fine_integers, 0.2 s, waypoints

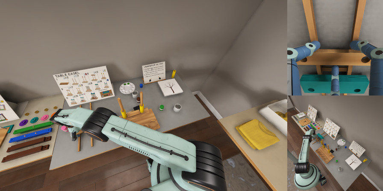R 396 559 811, 0 -1 -100, 45 89 -1, 70, tips 0 -43 147, 37 21 147, -37 22 147. Base. Head -17 53. Camera 40 188 1562, 58 -18 -79, -30 -96 0
39607,55851,81081,7328,30481,-119,6986,0,-4305,14659,3716,2136,14668,-3707,2153,14660,0,0,0,-2998,9183

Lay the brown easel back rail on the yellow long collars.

39603,55847,80657,7326,30482,-120,7010,0,-4263,14651,3777,2129,14652,-3768,2149,14643,-1,0,-1,-2985,9183
